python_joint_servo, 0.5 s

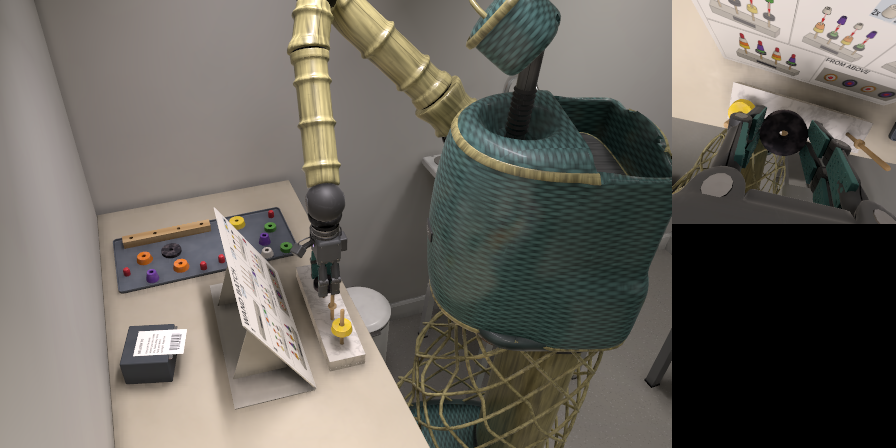R joints 135 11 46 136 -73 -39 84, 440 18 1061, 0 0 -100, 25 -97 0, 55. Torso joints 767. Base. Camera 453 1080 2058, -3 -79 -61, -100 3 1
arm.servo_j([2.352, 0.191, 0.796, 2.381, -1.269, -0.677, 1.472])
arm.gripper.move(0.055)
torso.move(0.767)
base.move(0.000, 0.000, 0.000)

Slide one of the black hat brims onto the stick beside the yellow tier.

arm.servo_j([2.355, 0.174, 0.767, 2.430, -1.358, -0.637, 1.556])
arm.gripper.move(0.042)
